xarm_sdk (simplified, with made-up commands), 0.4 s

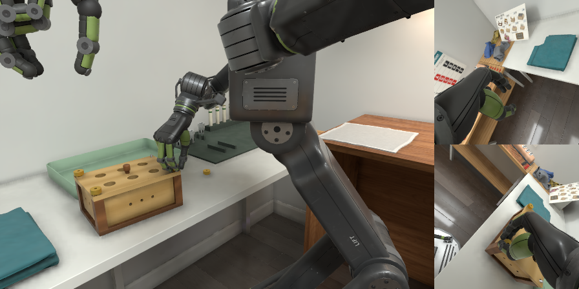R 259 38 881, 0 0 -100, 42 91 0, 5, tips 22 39 122, 22 54 123, 6 62 124, -10 43 56, -22 42 51. L 207 482 1176, 1 0 -100, -94 -33 -1, 34, tips 15 -22 124, 23 -71 125, 7 -71 125, -10 -41 66, -21 -39 60. Base. Camera -26 768 1192, 22 -92 -31, -97 -22 -3
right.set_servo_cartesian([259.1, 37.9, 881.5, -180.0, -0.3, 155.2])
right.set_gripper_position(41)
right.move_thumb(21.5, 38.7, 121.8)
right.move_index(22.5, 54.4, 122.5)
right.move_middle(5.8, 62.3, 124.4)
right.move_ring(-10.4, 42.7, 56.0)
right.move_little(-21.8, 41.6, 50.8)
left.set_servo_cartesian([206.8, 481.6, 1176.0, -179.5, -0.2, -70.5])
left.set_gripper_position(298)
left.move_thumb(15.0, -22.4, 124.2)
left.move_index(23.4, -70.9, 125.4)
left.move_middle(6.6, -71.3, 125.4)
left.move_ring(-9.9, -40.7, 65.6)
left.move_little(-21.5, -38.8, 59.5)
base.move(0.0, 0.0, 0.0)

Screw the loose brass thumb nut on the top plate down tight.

right.set_servo_cartesian([259.9, 38.0, 881.7, -179.9, -0.2, 155.4])
right.set_gripper_position(1)
right.move_thumb(16.9, 52.2, 116.8)
right.move_index(21.6, 50.8, 121.8)
right.move_middle(5.7, 51.8, 120.6)
right.move_ring(-10.6, 42.8, 55.9)
right.move_little(-21.0, 40.8, 51.5)
left.set_servo_cartesian([207.3, 481.8, 1175.8, -179.6, -0.2, -70.5])
left.move_thumb(14.9, -22.1, 124.2)
left.move_ring(-10.0, -40.7, 65.2)
left.move_little(-21.5, -38.9, 59.6)
base.move(0.0, -0.1, 0.0)
